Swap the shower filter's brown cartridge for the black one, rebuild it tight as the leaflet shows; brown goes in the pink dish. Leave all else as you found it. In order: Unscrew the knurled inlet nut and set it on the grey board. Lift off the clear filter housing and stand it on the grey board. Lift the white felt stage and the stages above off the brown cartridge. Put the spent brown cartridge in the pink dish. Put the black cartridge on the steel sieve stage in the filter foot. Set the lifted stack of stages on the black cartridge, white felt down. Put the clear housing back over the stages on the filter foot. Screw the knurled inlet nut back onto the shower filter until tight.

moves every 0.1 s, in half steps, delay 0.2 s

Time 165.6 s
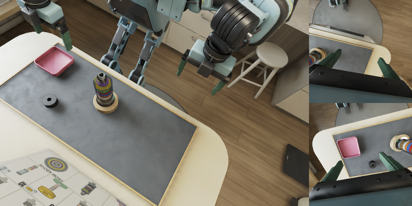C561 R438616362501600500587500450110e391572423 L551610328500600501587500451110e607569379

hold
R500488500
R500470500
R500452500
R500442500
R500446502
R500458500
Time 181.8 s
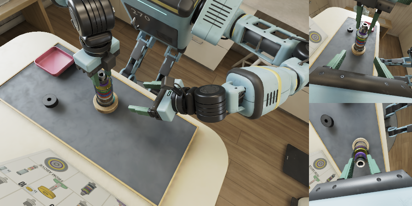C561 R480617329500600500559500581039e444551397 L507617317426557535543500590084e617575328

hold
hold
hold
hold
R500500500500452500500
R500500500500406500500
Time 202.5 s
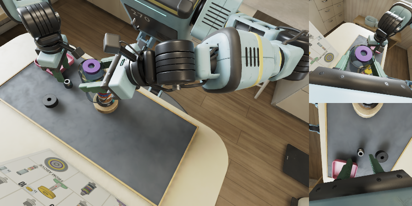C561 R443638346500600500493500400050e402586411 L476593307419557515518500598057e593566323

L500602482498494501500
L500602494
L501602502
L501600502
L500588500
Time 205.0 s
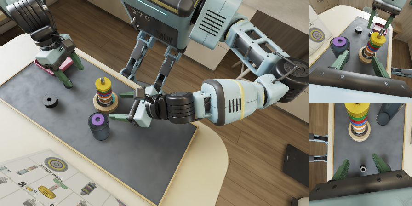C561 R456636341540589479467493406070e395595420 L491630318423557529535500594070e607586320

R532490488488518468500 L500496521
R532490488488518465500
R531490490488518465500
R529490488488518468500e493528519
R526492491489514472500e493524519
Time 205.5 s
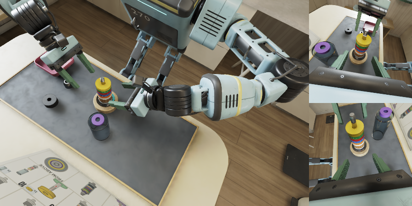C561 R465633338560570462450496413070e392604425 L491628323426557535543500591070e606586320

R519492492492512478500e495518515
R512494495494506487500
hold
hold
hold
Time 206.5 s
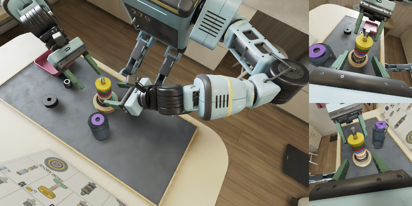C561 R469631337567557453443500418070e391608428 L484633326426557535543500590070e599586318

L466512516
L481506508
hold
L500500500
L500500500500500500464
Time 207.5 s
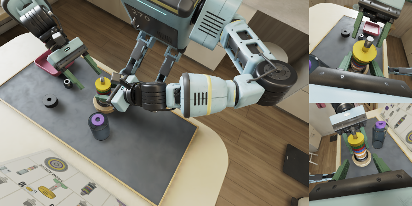C561 R469631337567557453443500418070e391608428 L477636330426557535543500590047e592586316

L500488500500500500490
L500474500500500500490
L500454500500500500490
L500442500
L500430500
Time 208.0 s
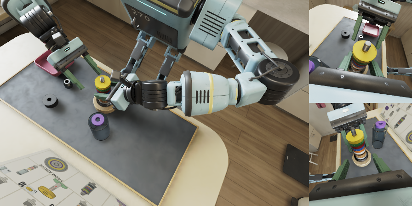C561 R469631337567557453443500418070e391608428 L477631330426557535543500590047e592583317

L500422500e508470509
L500422500e505472509
L504430499e505474509
L516444494
R503504497 L534458484
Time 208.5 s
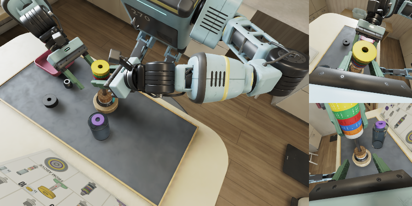C561 R469631337567557453443500418070e391608428 L477611330426558535543500590047e594575319

R518518487 L550474475
R536534477 L562490468
R543540471 L566500467
R544536468 L565500468
R540526473 L553500476
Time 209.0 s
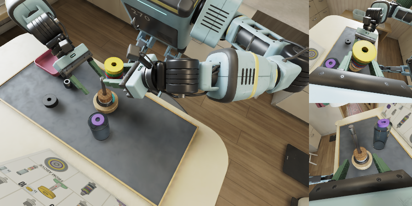C561 R475637332567557453443500418070e394611422 L491605323426557535542500591047e606576323

R531516478 L540500482
R518506487 L521500490
hold
R500500500
R500500500500500500464
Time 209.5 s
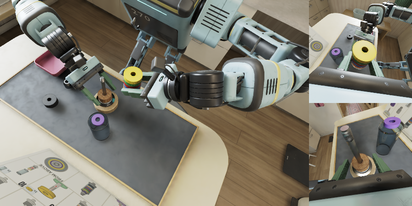C561 R482641328567557453443500418070e399613416 L499606319426557535543500590047e613578325

R500500500
hold
hold
hold
hold
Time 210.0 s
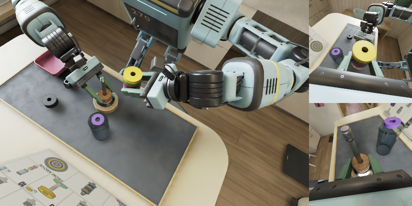C561 R482641328567557453443500418047e399613416 L499606319426557535543500590047e613578325

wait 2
R500486500
R500468500
R500442500e496466498
R500424500e498452494
R500412500
R500410500
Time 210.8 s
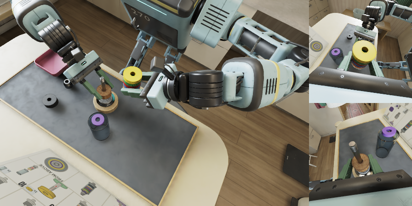C561 R482630328567557453443500418047e398606415 L499606319426557535543500590047e613578325

R500412500
R497420503
R477436517
R455452533
R432476550
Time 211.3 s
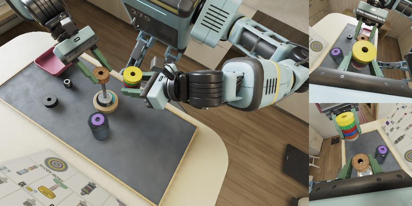C561 R480608329567558453443500418047e398596415 L499606319426557535543500590047e613578325

R419496562500500500500
R414514566e459518593
R416528564e466522592
R420544561e473528592
R425558557
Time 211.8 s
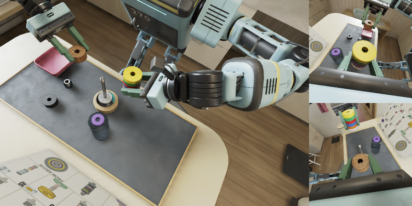C561 R460608344567557452442499418047e388599436 L499606319426557535543500590047e613578325

R429566553
R432572550
R435574548
R435578548
R438578548
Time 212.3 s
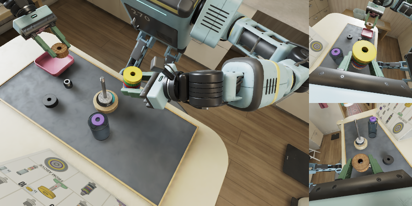C561 R440625358567557452442499418047e385607459 L499606319426557535543500590047e613578325

R441574545
R452562536
R465544527
R480524514
hold
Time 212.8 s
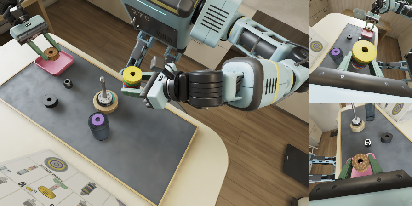C561 R426643369567557452442499419047e386611473 L499606319426557535543500590047e613578325

hold
hold
R500522500
R500544500e500504494
R500544500e500506494
R500530500500500500500
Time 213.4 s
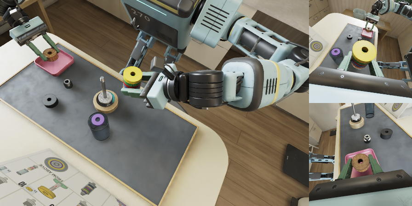C561 R426647369567557452442500418047e386612473 L499605319426557535543500590047e613578325

R501518502
R500506500500500500518
R500504500
hold
hold
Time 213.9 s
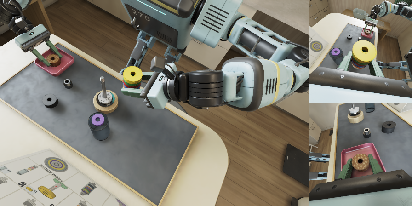C561 R426653369567557452442499418061e386613473 L499606319426557535543500590047e613578325

hold
hold
R502468499
R501440492500500500508
R497442460
R496464425
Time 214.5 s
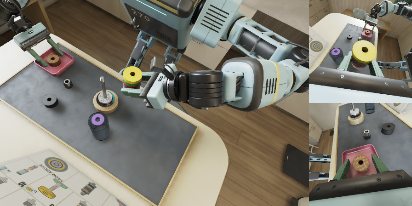C561 R426646369567557452442500418070e386611472 L499605319426557535543500590047e613578325

R495486402
R494500395
R494506392e513510392
R495506396e518504395
R495504415
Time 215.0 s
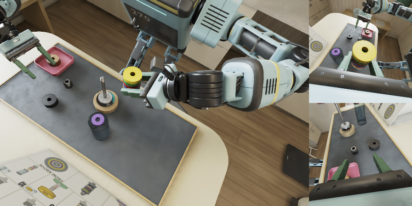C561 R425642344567557453443500418073e387615447 L499605319426557535543500590047e613578325

R498504439
R497500469
L501498502
hold
R500500500
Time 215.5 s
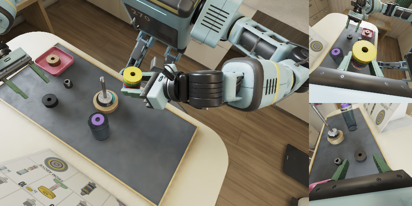C561 R424643330567557453442500418073e390615434 L499606319426557535543500590047e613578325

R502504499
R515518493
R528532487
R534538481
R533536480
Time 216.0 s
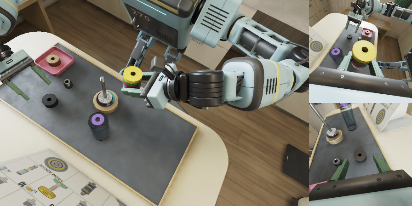C561 R427646329567557452442499418073e391617432 L499605319426557535543500590047e613578325

R528530481
R524522485
R513510491
R505504496
hold
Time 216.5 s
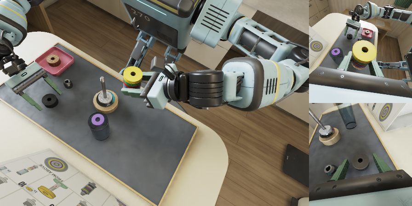C561 R434653324567557453442500418073e394620428 L499605319426557535543500590047e613578325

R500500500500500500461
hold
hold
hold
hold
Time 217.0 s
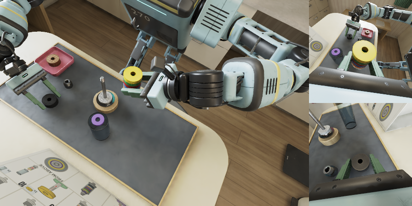C561 R434653324567557452442500418047e394620428 L499605319426557535543500590047e613578325

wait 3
R504468502
R513434502
R533414501
R555412503e493452492
R568412502
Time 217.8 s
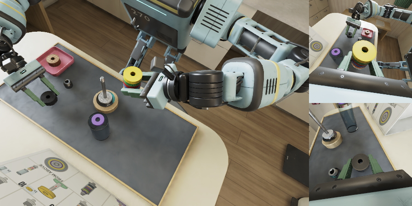C561 R436644325567557452442500418047e393616428 L499605319426557535543500590047e613578325

R571414505
R573416506
R573414506
R575418504
R580424505
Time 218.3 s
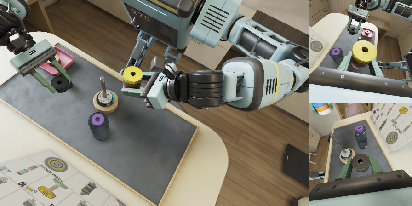C561 R454621326567557453442500418047e393603423 L499605319426557535543500590047e613578325

R592442506e520454467
R596466504e521458469
R578498505499500498500e518480474 Le497508497
R554522504e510504484
R525528502
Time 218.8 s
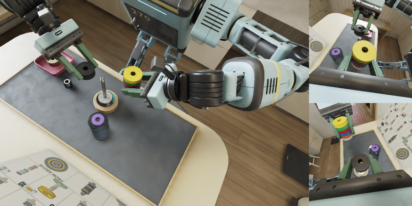C561 R477606327567558453443500418047e398593415 L499605319426557535543500590047e613579325

R508522501
R500520500
R497518500
R497510500
R500504500
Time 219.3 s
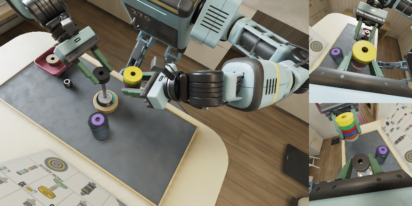C561 R482613328567557453443500418047e398596414 L499605319426557535543500590047e613579325

hold
hold
R500528500
R500558500
R500580500
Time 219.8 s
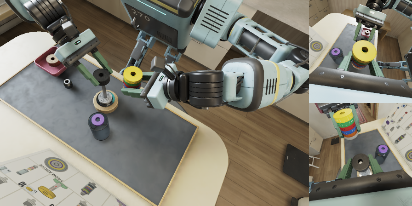C561 R482616328567557453443500418047e398597414 L499605319426557535543500590047e613579325

R500584500
R500580500e500532503
R500572500e501526502
R497552500e503522500
R498536501e501518502
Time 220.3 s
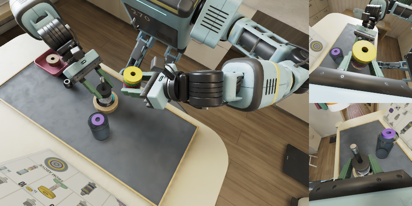C561 R482637328567557453443500418047e398607415 L499606319426557535543500590047e613580325

R500518500e500512503
R500506500501500502521
hold
hold
R500500500
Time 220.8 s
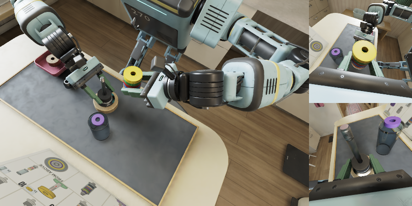C561 R482641328567558453443500418067e398609415 L499605319426557535543500590047e613579325

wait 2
R480490514 L478500511
R458482531 L454500521
R437478541501498504500 L438500529
R433480544505494512500 L434498533
R441486535507490520500 L434500533
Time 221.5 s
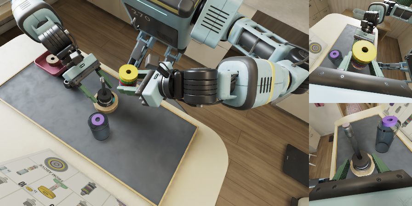C561 R476639332567558453443500418068e394608423 L493606322426557535543500590047e606577323

R453494525509486526500 L438504529
R461500515511484528500 L453516522
R466502513511484528500 L472528513
R472504511510486523500 L490530506
R480502507507490518500 L498522501
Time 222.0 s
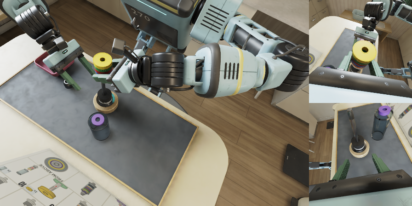C561 R462637339558573465453495412068e392602426 L478608329426558535543500590047e594573320

R487500503503496510500 L500518500
L500516500
L500510500
hold
hold
